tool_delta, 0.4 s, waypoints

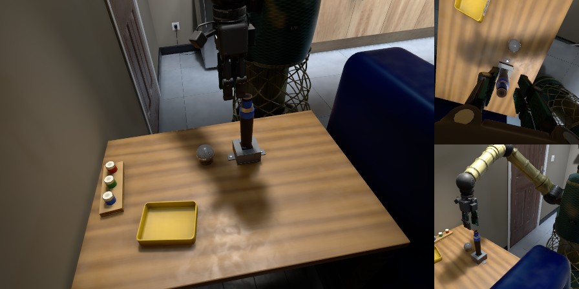R 13 305 526, 0 100 0, -18 0 98, 41. Camera 546, -5 68 73, 100 7 0

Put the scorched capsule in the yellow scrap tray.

R462499508499499512500
